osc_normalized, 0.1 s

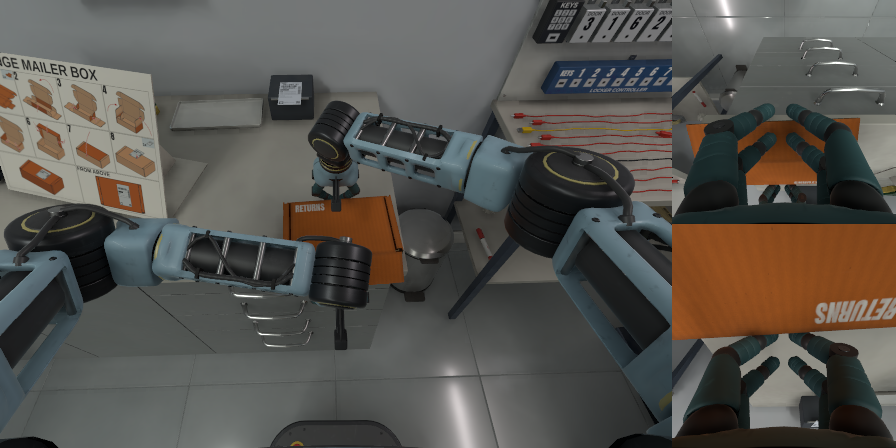R 594 -2 954, 31 1 -95, -2 100 0, 10, tips 19 -13 131, 19 13 131, -19 12 131, -19 -13 131. L 370 -5 942, 35 1 -94, -2 100 1, 11, tips 18 10 131, 19 -17 131, -19 -16 131, -19 10 131. Base. Head 0 55. Camera 126 -2 1490, 58 0 -82, 0 -100 0

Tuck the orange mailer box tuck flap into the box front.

[-0.001, 0.003, 0.001, 0.000, 0.000, 0.000, 0.82, 0.000, 0.000, 0.000, 0.000, 0.000, 0.000, 0.000, 0.000, 0.000, 0.000, 0.000, 0.000, 0.042, 0.002, -0.023, 0.000, 0.000, 0.000, 0.89, 0.000, 0.000, 0.000, 0.000, 0.008, 0.000, 0.000, 0.006, 0.000, 0.000, 0.000, 0.000, 0.000, 0.000, 0.000, 0.000, 0.000]
